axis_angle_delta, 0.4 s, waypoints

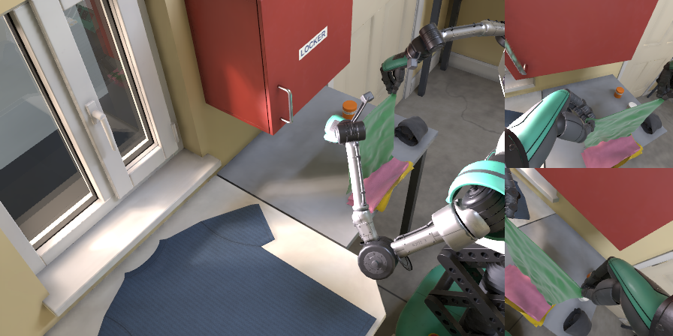R 484 -118 1073, -8 0 -100, 99 14 -8, 0, tips 15 41 125, 21 52 126, 4 47 125, -12 47 122, -27 49 109. L 490 110 1070, -12 -61 -78, -99 9 8, 0, tips 15 -42 122, 21 -55 125, 4 -56 124, -12 -52 122, -28 -54 109. Base. Camera -88 1105 2169, 48 -48 -73, -77 -63 -9

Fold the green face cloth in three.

right position: 1.1 0.0 -1.0; rotation: 0.33 -0.93 -0.17 0.3; thumb: 0.1 1.3 -0.4; index: 0.0 -0.9 -0.3; middle: 0.0 -0.3 -0.1; ring: 0.0 0.0 0.0; little: 0.0 0.0 0.0
left position: 1.0 0.0 -1.1; rotation: 0.05 -0.94 0.33 0.5; thumb: 0.2 -0.2 -0.1; index: 0.0 0.2 -0.2; middle: 0.0 0.0 0.0; ring: 0.0 0.0 0.0; little: 0.0 0.0 0.0
base: 0.0 0.0 0.0
